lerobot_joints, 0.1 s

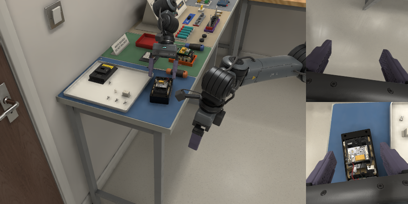R joints 46 66 -99 115 -5 -21 -119, 394 -200 91, 46 45 -76, 70 -71 0, 86. L joints 12 -5 -12 90 31 -100 100, 500 145 109, 5 -14 -99, -89 -46 2, 94. Torso joints 626. Base. Camera 954 566 742, -43 -64 -64, -82 57 -1
{"right_j1.pos": 45.9, "right_j2.pos": 66.3, "right_j3.pos": -98.8, "right_j4.pos": 115.3, "right_j5.pos": -4.8, "right_j6.pos": -21.5, "right_j7.pos": -118.8, "right_grip.pos": 91, "left_j1.pos": 12.3, "left_j2.pos": -4.9, "left_j3.pos": -11.9, "left_j4.pos": 90.4, "left_j5.pos": 30.5, "left_j6.pos": -100.3, "left_j7.pos": 100.5, "left_grip.pos": 100, "t1.pos": 626.1, "forward.pos": 0.0, "left.pos": 0.0, "turn_left.pos": 0.0}

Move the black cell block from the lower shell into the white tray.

{"right_j1.pos": 44.7, "right_j2.pos": 63.9, "right_j3.pos": -99.0, "right_j4.pos": 112.3, "right_j5.pos": -3.3, "right_j6.pos": -20.9, "right_j7.pos": -119.6, "right_grip.pos": 91, "left_j1.pos": 12.2, "left_j2.pos": -4.9, "left_j3.pos": -11.9, "left_j4.pos": 90.4, "left_j5.pos": 30.5, "left_j6.pos": -100.3, "left_j7.pos": 100.5, "left_grip.pos": 100, "t1.pos": 626.0, "forward.pos": 0.0, "left.pos": 0.1, "turn_left.pos": 0.0}
